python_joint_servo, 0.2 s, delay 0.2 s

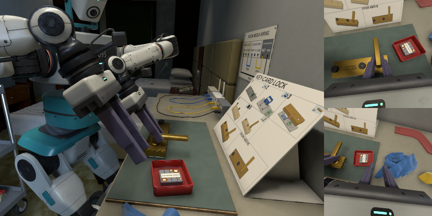R joints 97 84 -83 128 -96 70 27, 459 -306 150, 52 18 -84, 34 -94 0, 36. L joints 101 -10 -100 100 -110 96 125, 417 -80 72, 55 15 -82, 26 -97 0, 21. Torso joints 236. Base. Camera 609 -606 344, -32 90 -30, 94 35 4
right.servo_j([1.689, 1.462, -1.449, 2.235, -1.669, 1.228, 0.467])
right.gripper.move(0.036)
left.servo_j([1.756, -0.181, -1.752, 1.747, -1.928, 1.681, 2.190])
left.gripper.move(0.021)
torso.move(0.236)
base.move(0.000, 0.000, 0.000)

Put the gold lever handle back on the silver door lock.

right.servo_j([1.688, 1.463, -1.449, 2.237, -1.671, 1.227, 0.468])
left.servo_j([1.756, -0.179, -1.748, 1.744, -1.926, 1.681, 2.185])
left.gripper.move(0.042)
torso.move(0.238)
